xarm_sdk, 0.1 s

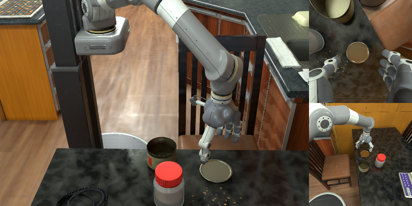R 517 -557 108, 0 2 -100, 60 80 2, 118, tips 0 -72 176, 30 70 178, 0 70 178, -30 70 178. Camera 380 -1390 804, -6 84 -54, 100 5 -3
arm.set_servo_cartesian([517.3, -556.8, 107.9, 178.8, -0.6, 143.2])
arm.set_gripper_position(660)
arm.move_thumb(0.0, -72.0, 176.0)
arm.move_index(30.3, 69.6, 178.4)
arm.move_middle(0.0, 69.6, 178.4)
arm.move_ring(-30.3, 69.6, 178.4)

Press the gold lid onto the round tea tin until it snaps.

arm.set_servo_cartesian([518.0, -569.1, 84.7, 178.8, 0.1, 140.2])
arm.set_gripper_position(665)
arm.move_thumb(0.0, -72.7, 175.7)
arm.move_index(30.3, 70.0, 178.4)
arm.move_middle(0.0, 70.0, 178.4)
arm.move_ring(-30.3, 70.0, 178.4)
